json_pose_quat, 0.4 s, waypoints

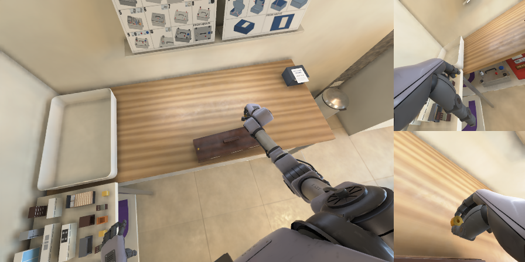R 443 -526 856, 0 -1 -100, 84 -55 0, 19, tips 15 29 124, 22 64 125, 5 61 125, -12 42 57, -27 39 52. L 223 271 1000, 12 0 -99, -99 0 -12, 96, tips 15 12 123, 26 -105 124, 5 -106 125, -16 -106 122, -40 -102 103. Base. Head -31 68. Camera 209 -30 1731, 33 -20 -92, -52 -85 0
{"right": {"position": [0.443, -0.526, 0.856], "rotation": [0.002, 0.880, 0.475, -0.003], "gripper": 0.019, "thumb": [0.015, 0.029, 0.124], "index": [0.022, 0.064, 0.125], "middle": [0.005, 0.061, 0.125], "ring": [-0.012, 0.042, 0.057], "little": [-0.027, 0.039, 0.052]}, "left": {"position": [0.223, 0.271, 1.000], "rotation": [0.043, -0.705, 0.707, -0.044], "gripper": 0.096, "thumb": [0.015, 0.012, 0.123], "index": [0.026, -0.105, 0.124], "middle": [0.005, -0.106, 0.125], "ring": [-0.016, -0.106, 0.122], "little": [-0.040, -0.102, 0.103]}, "base": [0.000, 0.000, 0.000], "head": [-0.548, 1.179]}

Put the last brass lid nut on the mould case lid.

{"right": {"position": [0.440, -0.522, 0.889], "rotation": [-0.001, 0.672, 0.740, 0.000], "gripper": 0.004, "thumb": [0.017, 0.052, 0.117], "index": [0.021, 0.051, 0.121], "middle": [0.005, 0.051, 0.121], "ring": [-0.012, 0.042, 0.056], "little": [-0.027, 0.040, 0.051]}, "left": {"position": [0.224, 0.271, 1.000], "rotation": [0.044, -0.705, 0.706, -0.044]}, "head": [-0.545, 1.179]}
